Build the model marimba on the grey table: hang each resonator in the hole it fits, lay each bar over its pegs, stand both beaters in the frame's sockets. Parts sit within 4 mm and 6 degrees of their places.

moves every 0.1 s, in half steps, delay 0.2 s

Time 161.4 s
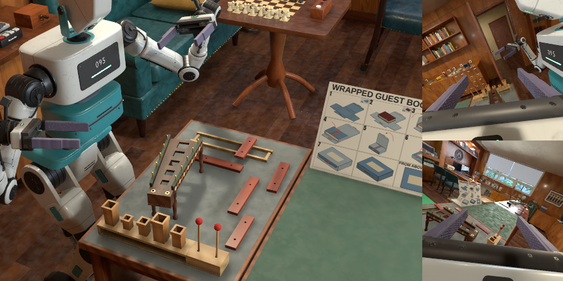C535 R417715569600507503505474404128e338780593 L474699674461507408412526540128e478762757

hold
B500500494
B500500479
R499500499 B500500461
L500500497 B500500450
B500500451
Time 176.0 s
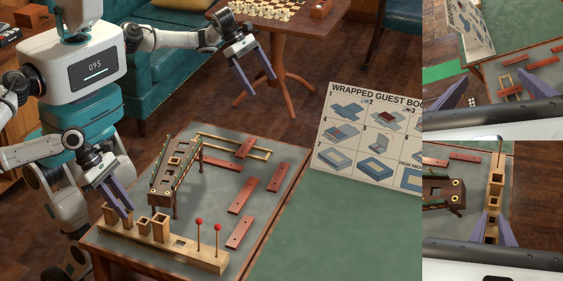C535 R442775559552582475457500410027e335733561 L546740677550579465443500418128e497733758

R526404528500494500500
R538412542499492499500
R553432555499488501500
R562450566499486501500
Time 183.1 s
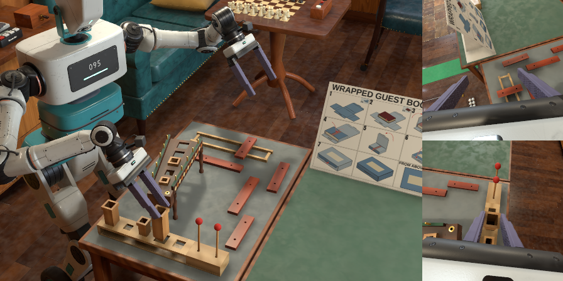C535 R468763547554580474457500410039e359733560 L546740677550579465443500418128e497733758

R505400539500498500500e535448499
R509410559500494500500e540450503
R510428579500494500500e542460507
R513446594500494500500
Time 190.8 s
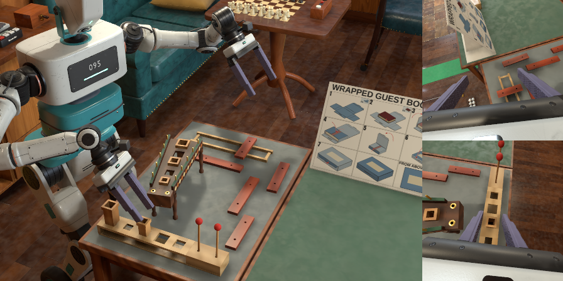C535 R455772553553581475457500410049e346727558 L546740677550579465443500418128e497733758

R500526500500502500500
R500528500
R500522500
R500516500500500500473
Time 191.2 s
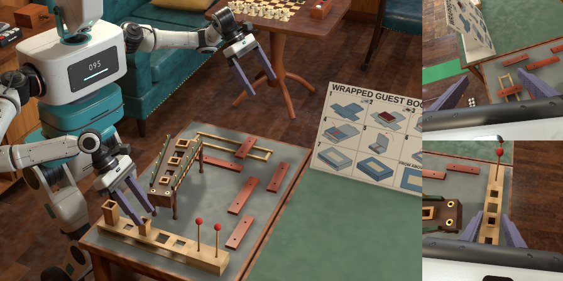C535 R455777553552581475457500410049e346728558 L546740677550579465443500418128e497733758

R500510500
hold
hold
R500500500
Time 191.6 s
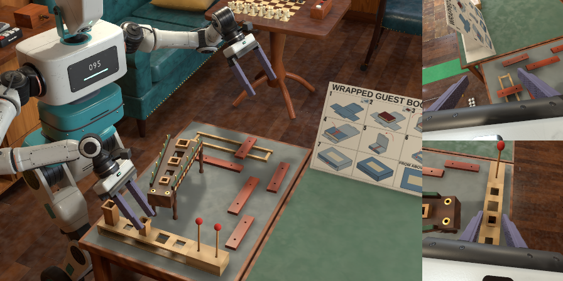C535 R455779553552581475457500410049e345729559 L546740677550579465443500418128e497733758

hold
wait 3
R500486500
R500470500
R500454500
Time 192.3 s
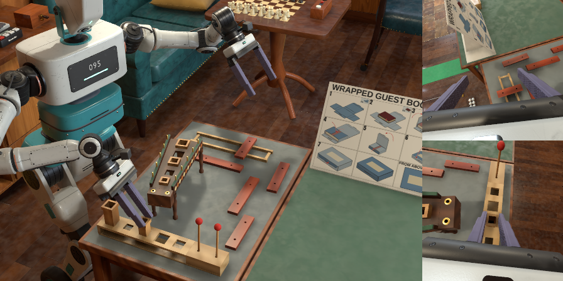C535 R455779553552581475457500410030e345729559 L546740677550579465443500418128e497734758

R500442503
R503424508
R505412515500498500500e520464496
R510410528500496500500e530458497
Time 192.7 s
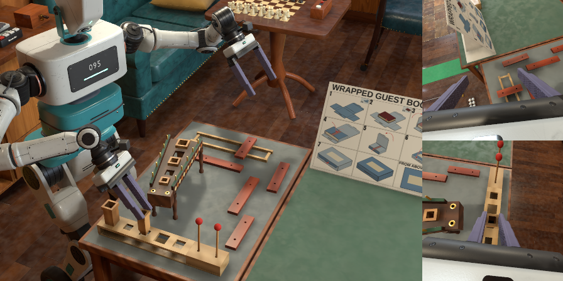C535 R455770553552581475457500410030e346726558 L546740677550579465443500418128e497733758

R517416541500494500500
R522432562500492500500
R527450578500490500500
R532474587500488500500
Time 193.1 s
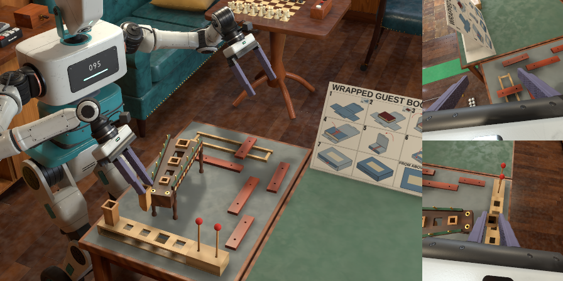C535 R457751559553581476459500409030e352719557 L546740677550579465443500418128e497734758

R535492593500488500500
R533504593500488500500
R529506587500488500500
R528510581501490501500
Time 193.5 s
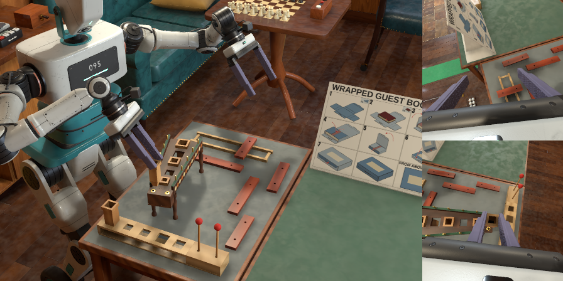C535 R464744577555581480467500406030e364715559 L546740677550579465443500418128e497734758

R524516569503492500500
R519518548501494499500
R510518531500494500500
R505512515
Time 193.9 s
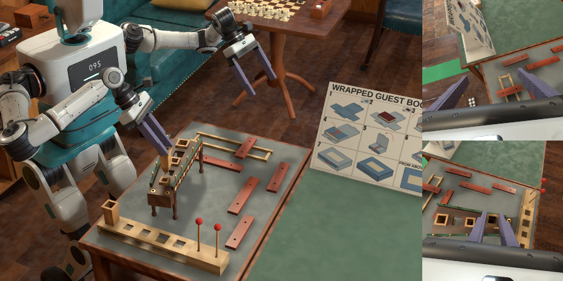C535 R471747596556582485474500403030e377716562 L546740677550579465443500418128e497734758

hold
hold
hold
hold
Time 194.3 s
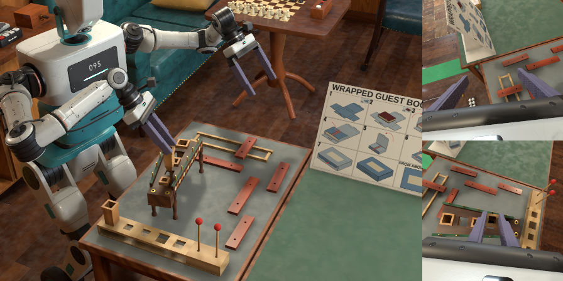C535 R472749599556582486476500403030e379716563 L546740677550579465443500418128e497734758

hold
R499500499
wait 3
R500514500499502499500
R499528499
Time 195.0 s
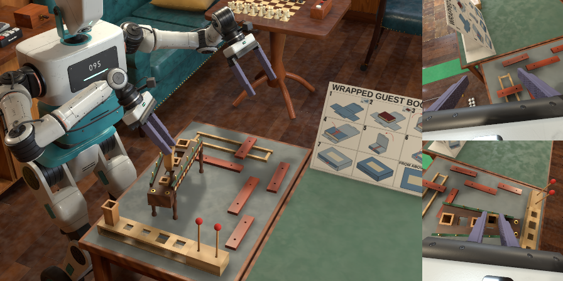C535 R471749599556582486476500403030e378716563 L546740677550579465443500418128e497734758

R499536499
R500540500e490514496
R499546501
R500546500
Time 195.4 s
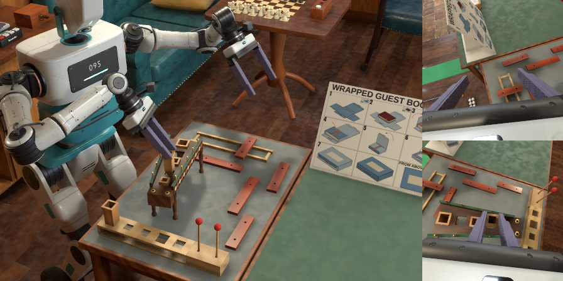C535 R471755599556581485475500403030e377720562 L546740677550579465443500418128e497733758

R500546500
R500538500
R500530500
R500522500
